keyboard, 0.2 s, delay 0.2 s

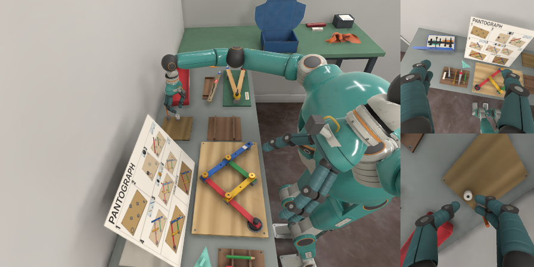R -161 727 978, 0 100 -1, -71 -1 -70, 27, tips 0 -22 145, 12 21 147, -12 22 147. L 121 375 278, -68 74 1, -5 -6 100, 126, tips 0 75 145, 12 -74 147, -12 -74 147. Base. Camera 809, -4 68 73, 100 6 0

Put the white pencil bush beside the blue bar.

R> f16
